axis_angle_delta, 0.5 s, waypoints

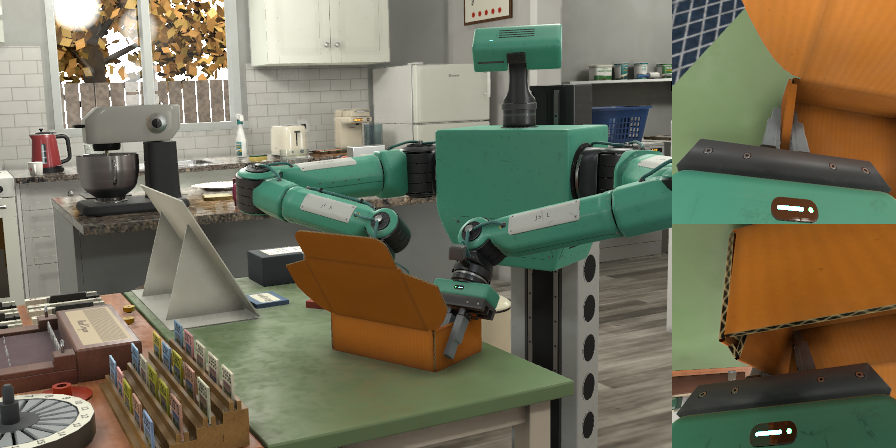R 563 -79 35, 62 0 -78, 1 100 1, 24. L 566 134 31, 61 0 -79, -1 -100 0, 9. Base. Camera 1717 887 457, -75 -64 -15, -65 76 -4

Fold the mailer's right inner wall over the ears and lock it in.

right position: 0.1 -0.6 -0.4; rotation: -0.10 0.94 -0.32 0.5; gripper: 1.2
left position: 0.0 0.1 -0.4; rotation: 0.91 -0.17 0.38 0.3; gripper: 0.7
base: 0.0 0.0 0.0
